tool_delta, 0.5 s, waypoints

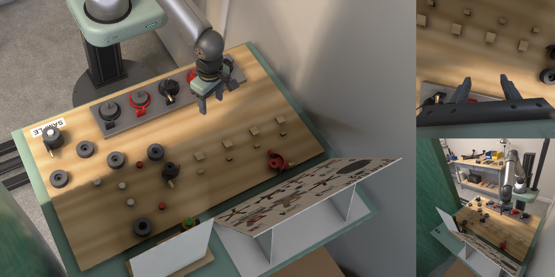R 90 1088 750, 10 99 -9, -68 0 -74, 59. Camera 1988, 6 86 50, 100 -7 0

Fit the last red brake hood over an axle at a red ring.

R690480530499523501500
